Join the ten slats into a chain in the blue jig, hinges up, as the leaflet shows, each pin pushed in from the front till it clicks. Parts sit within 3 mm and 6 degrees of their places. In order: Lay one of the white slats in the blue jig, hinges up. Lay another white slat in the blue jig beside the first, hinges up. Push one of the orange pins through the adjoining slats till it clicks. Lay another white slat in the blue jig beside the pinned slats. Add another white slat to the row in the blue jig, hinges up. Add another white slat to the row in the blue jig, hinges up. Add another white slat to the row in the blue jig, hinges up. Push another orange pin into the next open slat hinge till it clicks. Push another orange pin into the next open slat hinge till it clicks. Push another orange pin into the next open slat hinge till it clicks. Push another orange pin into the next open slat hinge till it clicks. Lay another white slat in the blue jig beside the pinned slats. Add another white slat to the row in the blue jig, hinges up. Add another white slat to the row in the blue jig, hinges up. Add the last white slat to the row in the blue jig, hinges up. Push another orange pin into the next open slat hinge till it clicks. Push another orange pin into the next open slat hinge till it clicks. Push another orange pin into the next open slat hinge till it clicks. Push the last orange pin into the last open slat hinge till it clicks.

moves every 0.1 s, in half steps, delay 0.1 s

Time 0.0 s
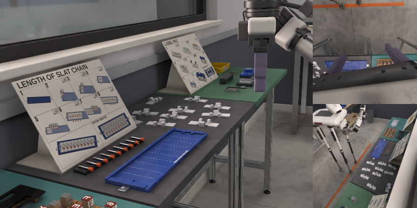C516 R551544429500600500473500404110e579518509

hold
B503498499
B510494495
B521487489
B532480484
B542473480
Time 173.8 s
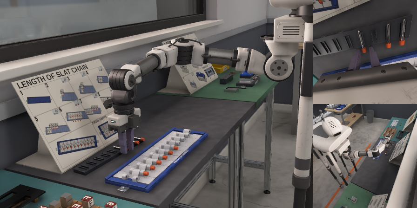C516 R471616522500600500554500584025e520549598

hold
hold
hold
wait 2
R502478501
R504456501
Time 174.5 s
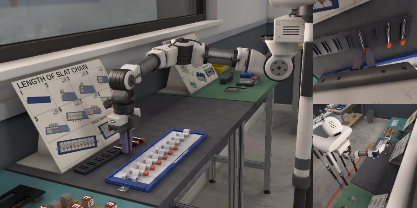C516 R471616522500600500554500584010e520549598

R517436500
R533436499
R556456497500498500500
R576482497500496500500
R597502497500496497500
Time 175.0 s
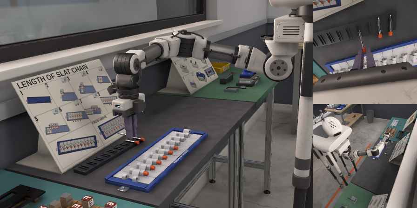C516 R477603522499600500554500584010e522542601

R614504497500496497500e512490538
R626504495500494497500
R628504495500494497500
R626506495500494497500
R620512496
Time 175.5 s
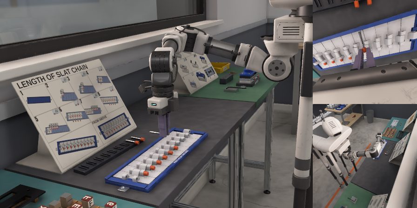C516 R505604521500600500550500587010e526538609

R603524496500496497500
R578536496500496497500
R547542496
R523540499500498500500
R507526500
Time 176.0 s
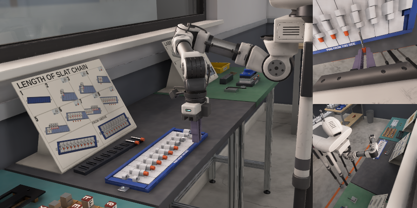C516 R528610521501600500547500588010e526537610

hold
R498502499
hold
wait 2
R496504499
R494506498
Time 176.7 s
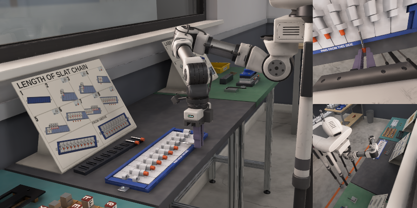C516 R529614521501600500547500589010e526538610

R490508500
R489504505
R487502508
R484500509
R480500511
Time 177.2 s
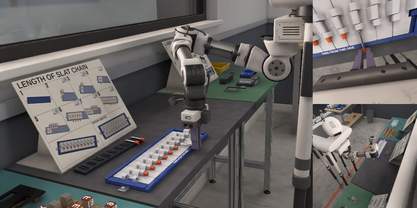C516 R527615521501600500546500589010e526539610

R476500513
R475500514
R475500514
R472500515e501512516
R472502515e501512513
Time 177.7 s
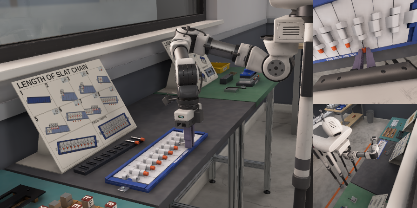C516 R521615524501600499546500589010e526540613

R471502517
R474502516
R479502512
R483502510
hold
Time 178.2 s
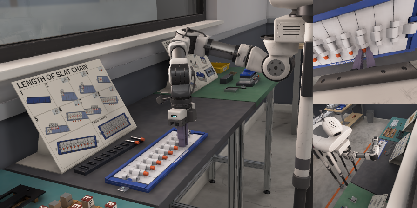C516 R516615526502600499546500589010e527542616

R490502508502502501500
R491502506
R495502504
hold
hold
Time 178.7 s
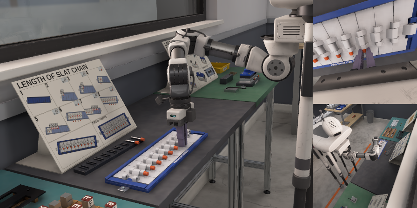C516 R516615526502600499547500588010e527542616

R500500500500500500500
hold
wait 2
R499500502500500500512
hold
hold
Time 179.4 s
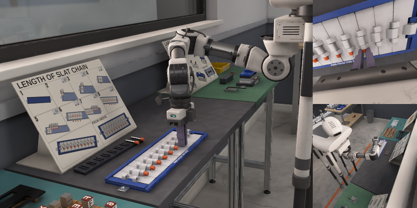C516 R516615527502600499547500588010e527542616

hold
hold
hold
R497478500502500501500
R493456503
R487436505
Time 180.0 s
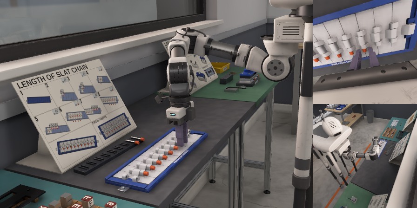C516 R516612527502600499547500588022e527541616

R477434508500502500503
R460454511
R444480514502504501500
R420498520502506501500
R401502523500508503500
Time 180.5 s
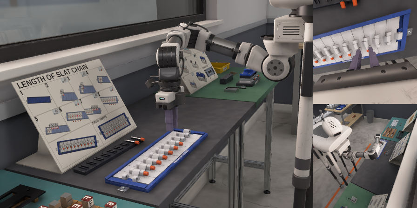C516 R506602529501600500548500588024e529536617

R393502528500508503500
R397504525500506503500
R417514520500506503500
R441526515
R467536509
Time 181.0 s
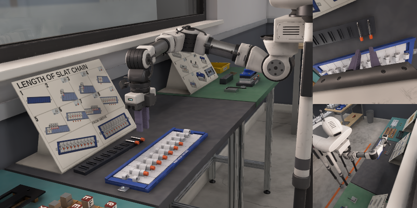C516 R483604535500600500554500584025e527540614

R483538503
R494526501
R500512500
hold
R500500500
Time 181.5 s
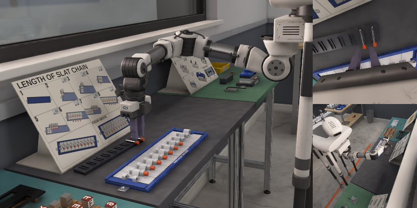C516 R480610536500600500554500584025e525543614

hold
hold
R500514500
R500526500
R500534500
R500528500
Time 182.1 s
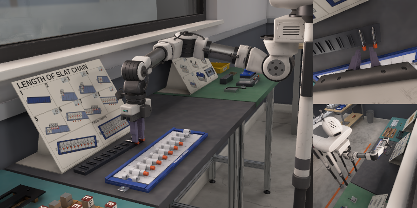C516 R480613536499600500554500584025e525545614

R500518500
hold
hold
R500500500500502500476
hold
hold
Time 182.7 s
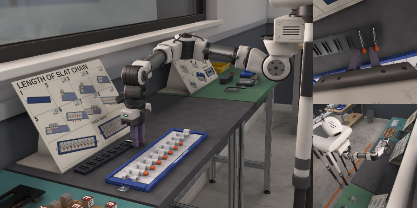C516 R480616536499600500554500584025e525546614

hold
hold
hold
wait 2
R503472500
R507446500
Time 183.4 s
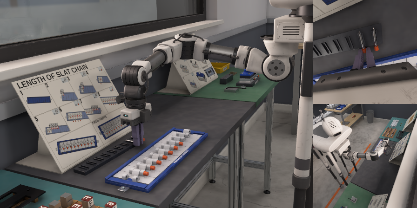C516 R480616536500600500554500584010e525546614

R521432498500498500500
R541440494
R570464490501496498500e513478519
R594488488501496498500
R618504485500494497500
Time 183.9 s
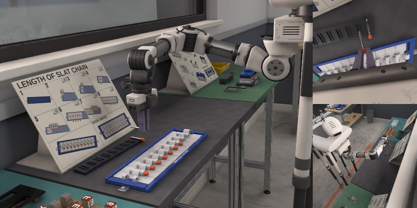C516 R487603535499600500553500585010e527539616

R632506482500494497500
R640506481500494497500
R637510481500494497500
R618522485500494497500
R594532488
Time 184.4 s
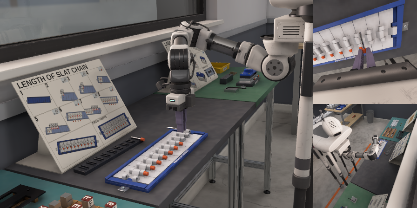C516 R516604531500600500549500587010e531535620

R560542491498496499500
R531546495e489524492
R508532499
R503514500
hold
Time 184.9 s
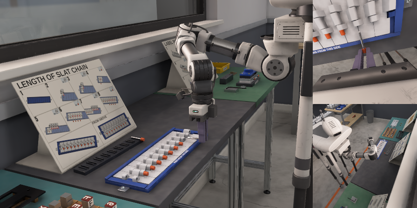C516 R533614529501600500546500589010e529538618

hold
hold
R496504499501500498500
R492508497
R490508500
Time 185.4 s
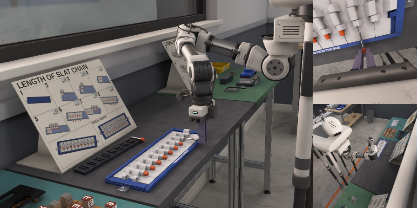C516 R533614529501600500547499589010e529538618

R487504505
R484502509
R481500509
R480500511
R478500514
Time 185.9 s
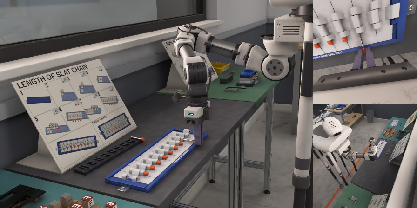C516 R529615530502600500547499588010e529539619

R475502514
R472500515
R472500515
R475502514
R474502516
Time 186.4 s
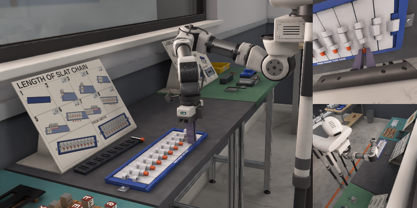C516 R524615533502600499546499589010e530540622

R475502514
R479502512
R483502510
hold
hold
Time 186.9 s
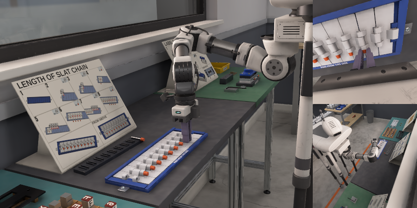C516 R520615535502600499546500589010e531540624

R492502504
R495502504
R496502502
hold
hold
R500500500500500500500
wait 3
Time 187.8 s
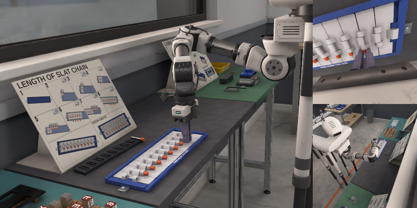C516 R521615535502600499546500589010e531540624

hold
hold
hold
hold
R500500500500500500512
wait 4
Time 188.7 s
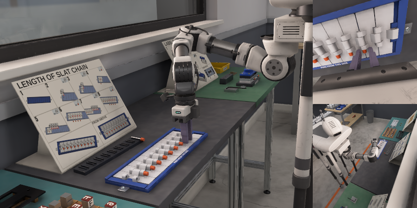C516 R520615535502600499546500589022e531540624

hold
R497478500502500501500
R493456503
R485436504500502503500
R477434506500502500503
R461454510500502500500
R445480513500504500500
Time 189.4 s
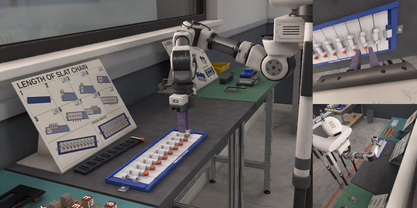C516 R518605536501600500547500588022e533535625

R420498517500506500500
R399500519500508503500
R390502521500508503500
R397504521500506503500
R417514518500506503500
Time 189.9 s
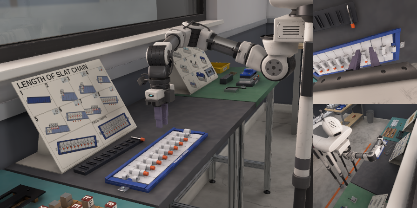C516 R497602540501600500552500586025e532536623

R439526514
R467536506
R484540501
R496528499
hold
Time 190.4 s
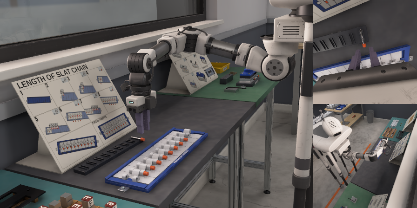C516 R484608542500600500554500584025e529541621

hold
hold
hold
R502514501
R502526501
R502532501
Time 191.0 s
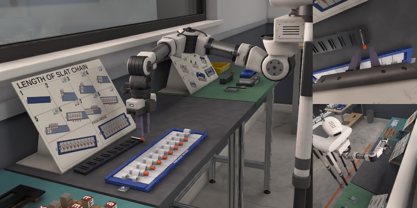C516 R484610542499600500554500584025e529542621

R501528498
R501518498
hold
hold
R500500500500500500476
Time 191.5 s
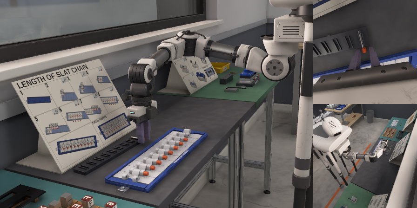C516 R484616542500600500554500584025e528545621

hold
hold
hold
hold
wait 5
R502472501
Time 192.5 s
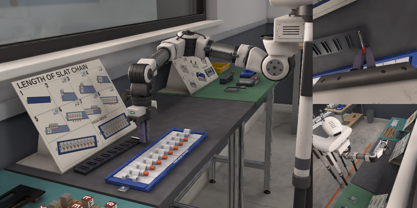C516 R484616542500600500554500584010e528545621

R507446500e506480502
R521430498
R541440494
R566464493501496498500
R595490490
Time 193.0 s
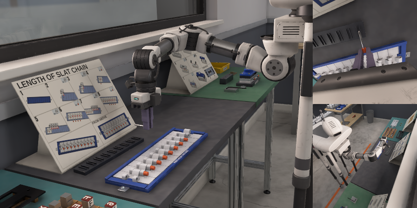C516 R490604542499600500554501584010e530539622

R617504489500494497500
R632506485498494499500
R640506485498494499500
R637510486500494497500
R618520488500494497500e500498500
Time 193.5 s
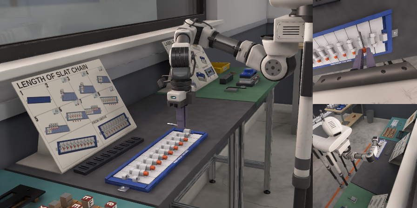C516 R520604539499600500549500587010e535534628

R595534490500494497500
R559544492
R529546496
R508532499
hold
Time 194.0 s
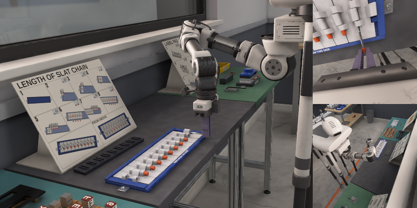C516 R537613538501600500547500588010e534535626

hold
hold
R497504500
R493510500
R492510501500500497500
R489506505
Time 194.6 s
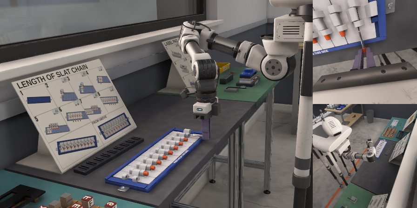C516 R537615538501600500547500588010e533536626

R487502508500500500500
R483500510
R480500511
R471500517
R461500521
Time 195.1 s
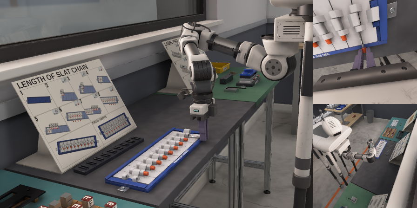C516 R535616538503600499546500589010e534538628

R453502526
R467502519
R472502515
R475502514
R475502514
